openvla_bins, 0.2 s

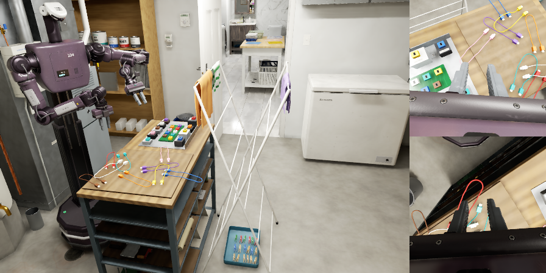R -585 -55 1730, 4 90 43, 69 -34 64, 29. L -369 -201 1736, 49 87 -8, -69 33 -64, 29. Base. Camera 848, -4 -90 -43

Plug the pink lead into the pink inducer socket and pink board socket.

128 128 128 128 128 128 67 128 128 128 128 128 128 67 156 109 150
